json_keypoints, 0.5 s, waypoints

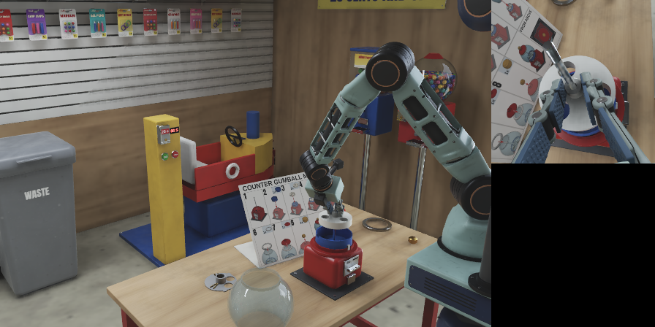R 476 -33 991, 22 -64 -73, -95 -33 -1, 23. Base. Camera -409 1074 1604, 73 -61 -31, -64 -77 0
{"arm": {"points": [449.5, 43.4, 1079.1, 496.8, -26.4, 991.0, 456.2, -40.3, 990.8]}, "base": [0.0, 0.0, 0.000]}

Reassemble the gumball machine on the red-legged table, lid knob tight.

{"arm": {"points": [448.4, 43.2, 1013.2, 490.6, -27.9, 924.9, 460.7, -38.3, 924.6]}, "base": [-0.2, 0.2, 0.000]}
